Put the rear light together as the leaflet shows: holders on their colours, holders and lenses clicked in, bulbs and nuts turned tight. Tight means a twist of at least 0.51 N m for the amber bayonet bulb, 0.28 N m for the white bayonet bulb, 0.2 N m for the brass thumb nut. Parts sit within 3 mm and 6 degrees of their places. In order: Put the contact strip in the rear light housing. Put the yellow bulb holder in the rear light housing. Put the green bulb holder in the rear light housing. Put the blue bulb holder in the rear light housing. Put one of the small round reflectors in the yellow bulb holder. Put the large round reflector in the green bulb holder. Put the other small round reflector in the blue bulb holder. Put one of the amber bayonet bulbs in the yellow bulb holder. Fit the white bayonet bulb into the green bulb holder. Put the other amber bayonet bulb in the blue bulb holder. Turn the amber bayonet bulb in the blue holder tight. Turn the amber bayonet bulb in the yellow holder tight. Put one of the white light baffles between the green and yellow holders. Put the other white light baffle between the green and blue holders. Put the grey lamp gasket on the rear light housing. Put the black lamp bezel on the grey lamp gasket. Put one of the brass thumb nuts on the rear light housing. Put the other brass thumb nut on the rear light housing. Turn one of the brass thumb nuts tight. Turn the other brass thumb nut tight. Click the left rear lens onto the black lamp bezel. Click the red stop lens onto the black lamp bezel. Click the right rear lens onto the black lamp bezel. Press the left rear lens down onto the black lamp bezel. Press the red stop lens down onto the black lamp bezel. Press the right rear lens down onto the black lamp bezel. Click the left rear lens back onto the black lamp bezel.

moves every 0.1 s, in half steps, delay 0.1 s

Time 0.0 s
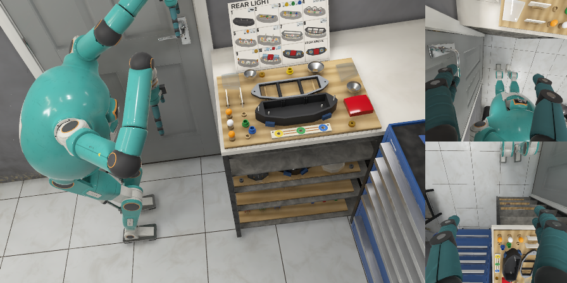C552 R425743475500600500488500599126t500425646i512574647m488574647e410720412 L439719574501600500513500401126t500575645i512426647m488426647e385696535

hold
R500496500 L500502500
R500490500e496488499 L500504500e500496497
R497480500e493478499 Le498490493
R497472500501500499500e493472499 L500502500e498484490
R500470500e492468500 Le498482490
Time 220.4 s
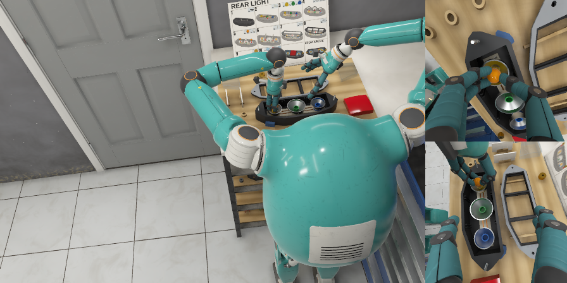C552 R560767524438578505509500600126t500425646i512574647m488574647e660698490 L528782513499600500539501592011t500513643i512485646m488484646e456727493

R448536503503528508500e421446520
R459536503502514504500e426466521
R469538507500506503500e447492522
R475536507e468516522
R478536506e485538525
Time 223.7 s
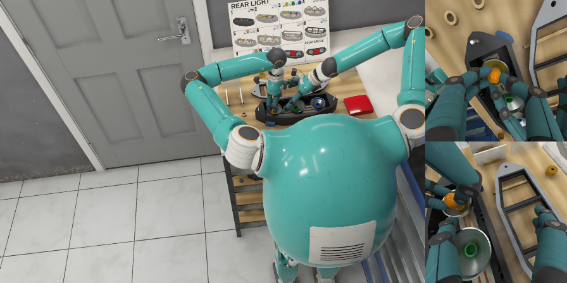C552 R542789527436575517527501596126t500422644i512574647m488574647e637701503 L528782513498600500539500592011t500513643i512485645m488484645e457728493

Rt500510504
R493502510t500511504
hold
R492504512t500511504
R492508512t500511504
R492510512t500512504
R489508512
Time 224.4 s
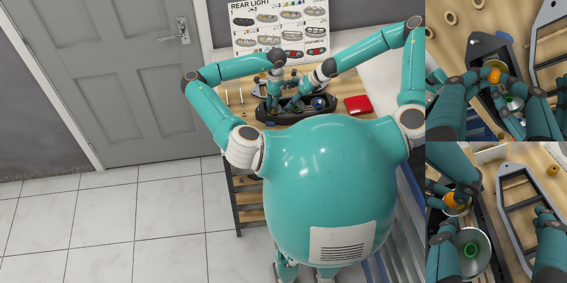C552 R541789527436575517526501596126t500424645i512574647m488574647e637701503 L528782513498600500539500592011t500513643i512485645m488484645e457728493

Rt500508503
Rt500501501
Rt500499500
Rt500498499
Rt500497499
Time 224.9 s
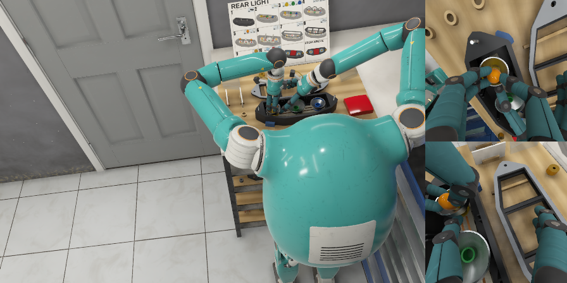C552 R540790528437576518528499596126t500431648i512574647m488574647e636704504 L528782513499600500539500592011t500513643i512485645m488484645e457728493

R497500506t500497499
R496502504t500497499
R494504503t500497499
R494506503t500497499 L500524500
R494506503t500497499
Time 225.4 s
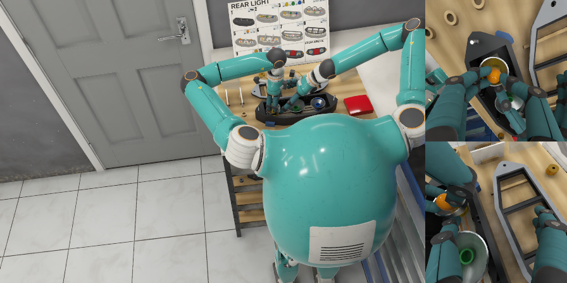C552 R540791528437575519528499596126t500427646i512574647m488574647e636704504 L528782513499600500539500592011t500513643i512485646m488484645e457728493

Rt500497499
Rt500498499
R499502504
hold
R499500504t500501500
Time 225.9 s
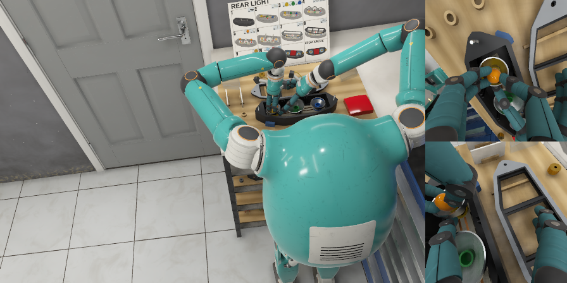C552 R540792528437575519528500596126t500423645i512574647m488574647e636706504 L528782513499600500539501592011t500513643i512485645m488484645e457728493

Rt500502501
hold
Rt500503501
R500500503 L500522497
R501498499t500503501 L501520499
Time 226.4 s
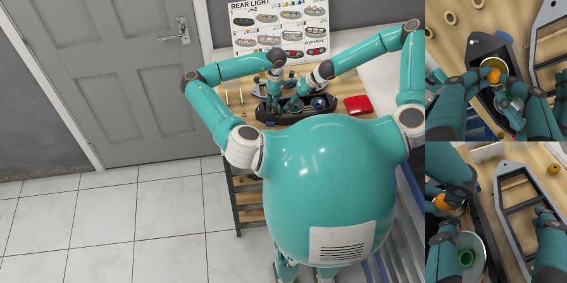C552 R540792528437575519528499596126t500423645i512574647m488574647e636706504 L528782513499600500539501592011t500513643i512485645m488484645e457728493

R506492497t500503501 L500518500
R513486498t500503501 L500514500
R517482497t500502501
R518480495e509470487
R518480495t500499500
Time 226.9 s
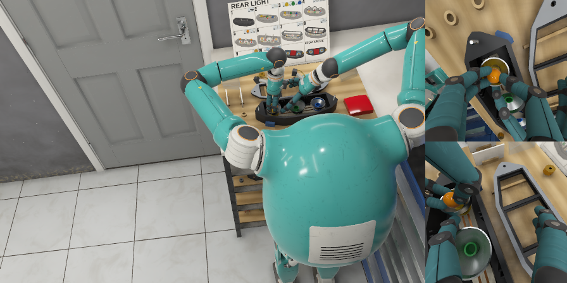C552 R543788527437575519529499596126t500427646i512574647m488574647e639704503 L528782513499600500539501592011t500513643i512485646m488484645e457728493

R518482495
R514488497
R507494498t500499500
hold
hold
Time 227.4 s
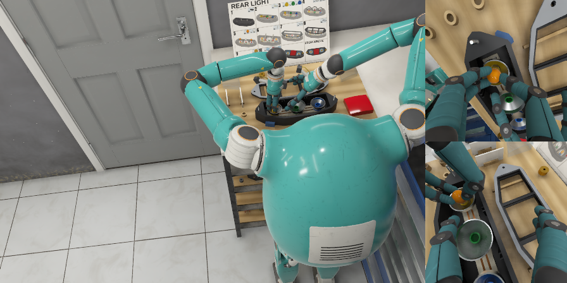C552 R546784526437575519529500596126t500425646i512574647m488574647e642698500 L528782513499600500539501592011t500513643i512485646m488484645e457727493

hold
hold
R500502503
R500504503
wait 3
R490500502
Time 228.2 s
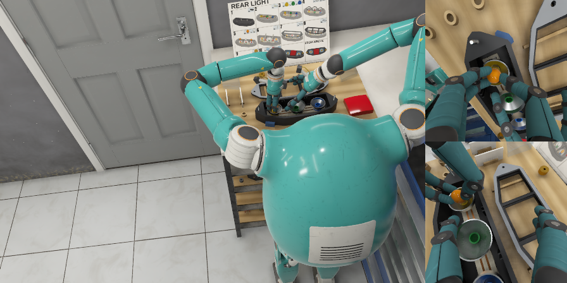C552 R546784526437575519529500596126t500425646i512574647m488574647e642698500 L528782513499600500539501592011t500513643i512485646m488484645e457727493

R479498502
R476500502499500499500
R482504502
R490506505
R494510503
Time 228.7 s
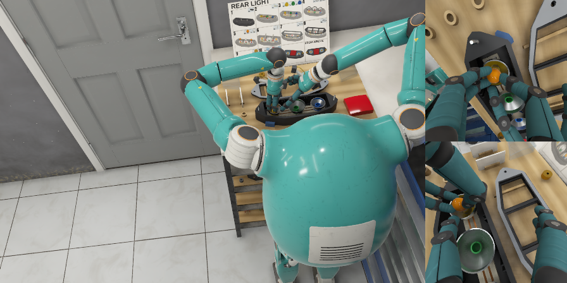C552 R541784526437576519529500596126t500425646i512574647m488574647e638698501 L528782513499600500539501592011t500513643i512485646m488484645e457727493

R496510504
R497510503
R499508504501502499500
hold
Rt500503501
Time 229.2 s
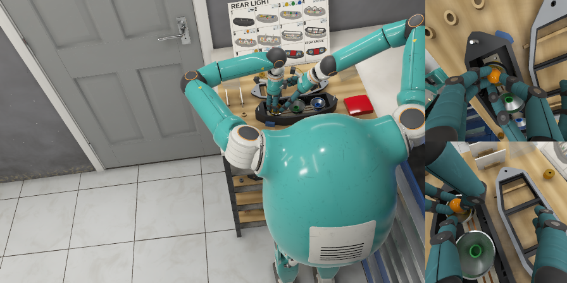C552 R541786526437576519529500596126t500422645i512574647m488574647e637700502 L528782513499600500539501592011t500513643i512485646m488484645e457727493

Rt500504501
Rt500505501
hold
Rt500505502
R500506506t500506503 L499516499
R502508504 L499518499
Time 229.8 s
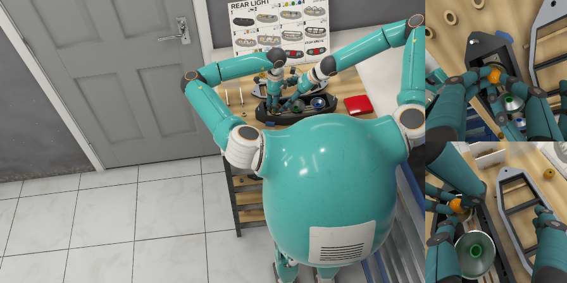C552 R541786526437576518529501596126t500423644i512574647m488574647e637700502 L528782513499600500539501592011t500513643i512485646m488484645e457727493

R502510504t500507503 L500520500
Rt500507503 L500522500
R502510507t500507503
Rt500507503
Rt500508504
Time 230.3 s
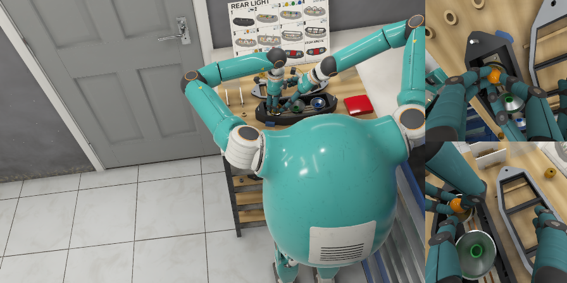C552 R541786526437575518529502596126t500423645i512574647m488574647e637700502 L528782513499600500539500592011t500513643i512485645m488484645e457727493

hold
hold
R502512507t500509503 L500524500
R502514507
hold
Rt500510503
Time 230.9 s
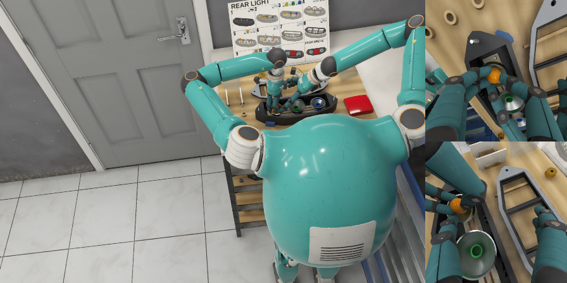C552 R541786526436575518529502596126t500423645i512574647m488574647e637700503 L528782513498600500539500592011t500513643i512485645m488484645e457728493

hold
R502512507
Rt500511504
L500524500499502499500
R502512510 L500524500499514499500
L500524500499526499500
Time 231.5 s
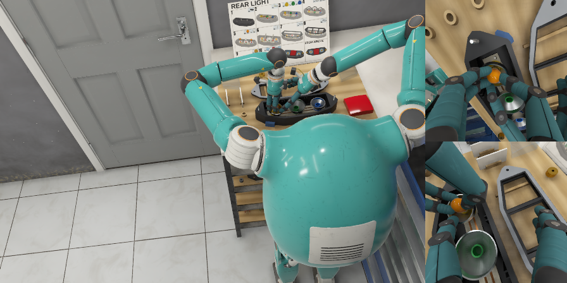C552 R540786526436575517529503596126t500424645i512574647m488574647e637700503 L528782513499600500540500592011t500513643i512485645m488484645e457728493

R503512511t500511504 L499524499499532499500
L499524499499532499500
R505512513t500512505 L499524499499534499500
L499522499500532500500
L497522500500520500500
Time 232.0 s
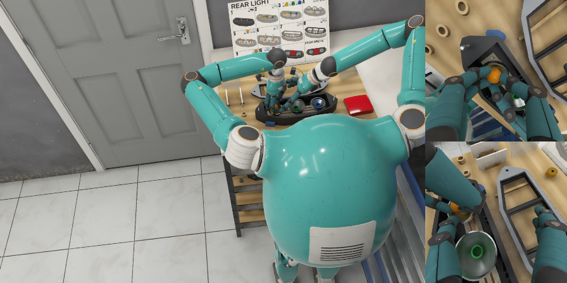C552 R540786526436575517529503596126t500423645i512574647m488574647e637700503 L528782513499600500563500578011t500513643i512484645m488485645e457728493

Rt500513505 L499522501497510500500
hold
hold
Rt500514504 L497522500500516500500
R506514511 L497522500500530500500
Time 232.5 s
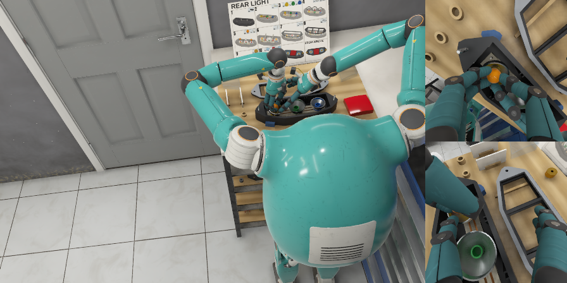C552 R540786526436575517529503596126t500424645i512574647m488574647e637700503 L528782513499600500569501572011t500513643i512484645m488484645e457728493

L497522500499534499500
L497522500499532499500
L497522500499522499500
Rt500514505
hold
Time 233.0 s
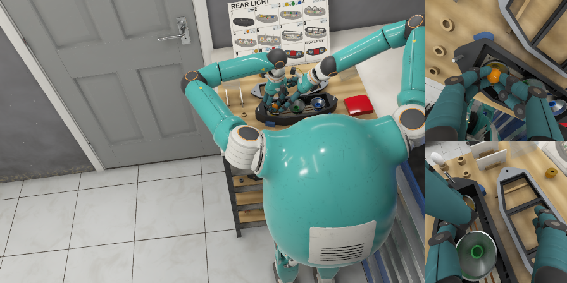C552 R540786526436575517529503596126t500424645i512574647m488574647e637700503 L528782513499600501584501554011t500513643i512484645m488485645e457728493

Rt500515505
L497522500500506500500
L497522500499516499500
L497522500499528499500
Rt500516505 L497522500499534499500
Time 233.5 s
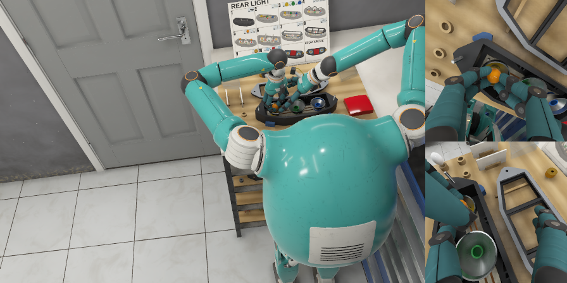C552 R540786526436575517529503596126t500424645i512574647m488574647e637700503 L528782513499600501587501550011t500513643i512484645m488485645e457728493

L497522500499534499500
L497522500499522499500
hold
hold
Rt500517506
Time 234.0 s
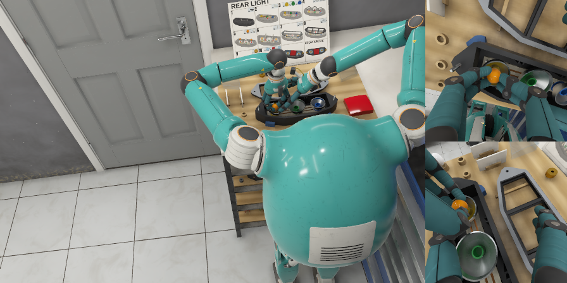C552 R540786526436575517529503596126t500424645i512574647m488574647e637700503 L528782513499600501595500532011t500513643i512485645m488485645e457728493

hold
hold
R507508512 L500510500t500485493i500513495m500513495
R505502510 L500500500500500500500t500501500i500501500m500501500
R504496507e499494499 L501498499t500501500i500499500m500499500
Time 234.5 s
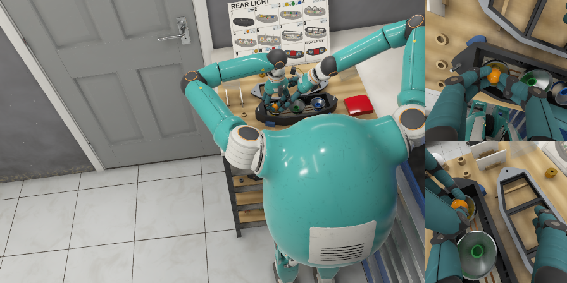C552 R540786526436575517529503596126t500425646i512574647m488574647e637700502 L528782513499600501595501532011t500513643i512485645m488484646e457728493

R506490505t500515504e501486496 Lt500502500i500497500m500497500
R514484502506500497500t500512503e511484491 Lt500503500i500497500m500496500e499494499
R525476499t500507502e522478482 Li500497500m500496500
R538456497503500500500t500502500e532458469 Lt500502500
R551444493501500501500t500497499e545450457 Lt500502500m500499500
